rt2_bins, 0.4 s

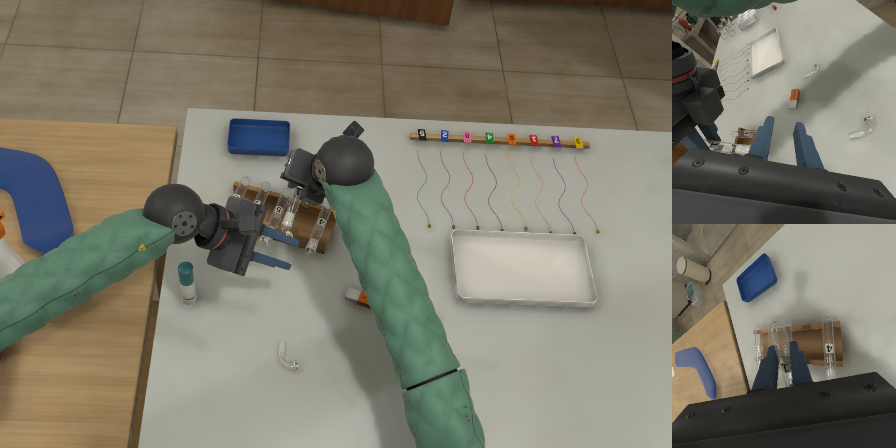R 1028 -384 129, 52 23 -82, -23 -89 -40, 17. L 880 -346 140, 4 -80 -60, -75 37 -55, 28. Camera 85 -249 1254, 60 -13 -79, -12 -99 7

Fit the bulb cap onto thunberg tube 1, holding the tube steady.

0 134 125 110 102 178 117 255 128 128 128 128 129 128 190
